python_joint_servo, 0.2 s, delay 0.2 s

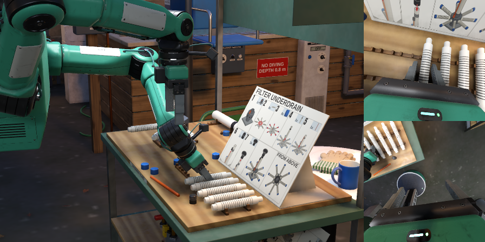R joints -17 128 24 119 -56 76 -142, 460 -351 354, 0 0 -100, 0 -100 0, 110. L joints 85 9 -114 92 -133 74 109, 629 -22 37, 56 11 -82, 17 -99 -1, 37. Torso joints 696. Base. Camera 230 -1577 698, 19 94 -28, 98 -20 -1
right.servo_j([-0.292, 2.233, 0.425, 2.070, -0.981, 1.328, -2.475])
right.gripper.move(0.110)
left.servo_j([1.484, 0.150, -1.987, 1.611, -2.318, 1.291, 1.900])
left.gripper.move(0.037)
torso.move(0.696)
base.move(0.000, 0.000, 0.000)

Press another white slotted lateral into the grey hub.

left.servo_j([1.485, 0.149, -1.986, 1.609, -2.316, 1.291, 1.897])
left.gripper.move(0.000)
